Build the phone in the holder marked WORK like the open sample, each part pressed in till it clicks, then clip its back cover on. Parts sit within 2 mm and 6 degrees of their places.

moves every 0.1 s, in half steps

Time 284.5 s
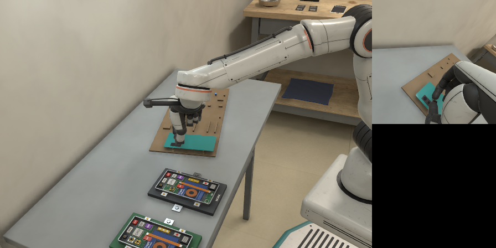C534 R486660462490599501491499600000t524551655i526581657m509562597r486558586l470557578e600573441

R483508384497536497500
R483510387497536497500
R484512391496536499500
R486516398496536499500
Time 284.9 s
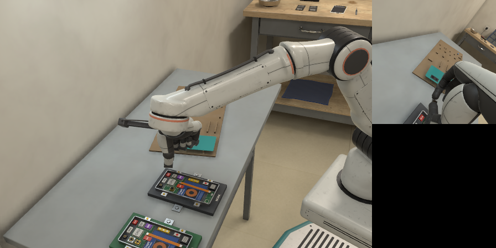C534 R483661441491600503516499599000t524551655i526581657m509562597r486558586l470557578e585582431

R487520411496536499500
R490522428496532499500
R494520449496524499500
R499518470496514499500
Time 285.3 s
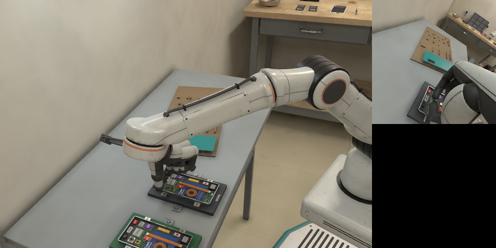C534 R480665422491599505542500591000t524551655i526581657m509562597r486558586l470557578e573594422

R500516489
R503512497
R503504500499500499500
hold
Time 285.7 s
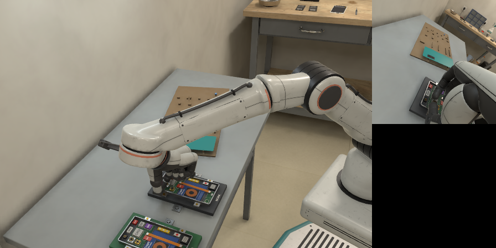C534 R480668420492600504544500590000t524551655i526581657m509562597r486558586l470557578e572596422

hold
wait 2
R501498501
R501498504
hold
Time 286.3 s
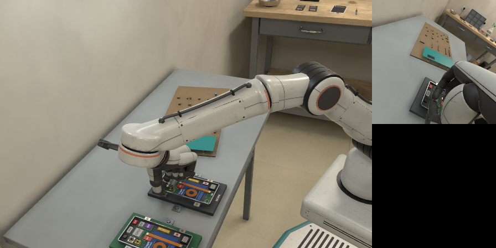C534 R479668421492600503544500590000t524551655i526581657m509562597r486558586l470557578e571596422

hold
hold
R503504500500504500500
R501508499499506499500
R501508499
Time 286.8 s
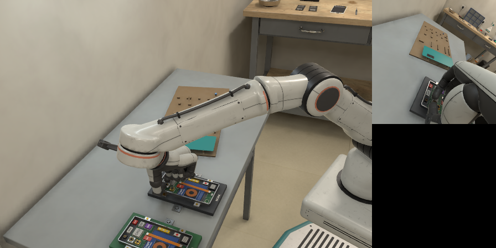C534 R479669421493600503546500589000t524551655i526581657m509562597r486558586l470557578e570598422

hold
R503500500
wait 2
Rt500502499i500498499
Rt500500499i500499500
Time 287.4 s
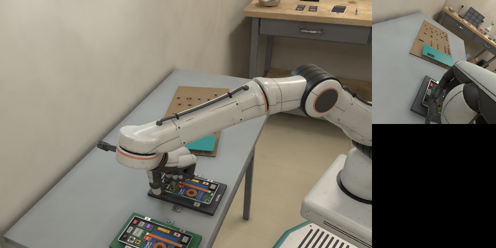C534 R479669420493600503547501588000t524551655i526581657m509562597r486558586l470557578e570598422

Rt500499500i500501500
Rt500498500i500502500
Rt500497501i500503500
Rt500498500i499503500m500500503r500500503l500500502
